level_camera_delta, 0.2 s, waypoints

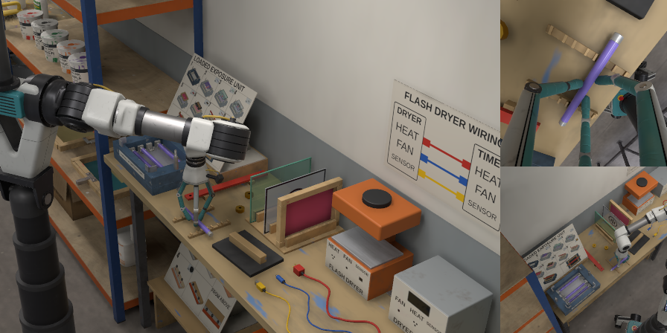R -149 1309 1913, 0 100 0, -84 0 -55, 27, tips 0 -8 200, 20 16 200, -20 16 200. Base. Camera 1331, 1 50 86, 100 -1 0

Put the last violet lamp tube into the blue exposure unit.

R500498500500500500485t500512496i499492499m501491499 B500500500
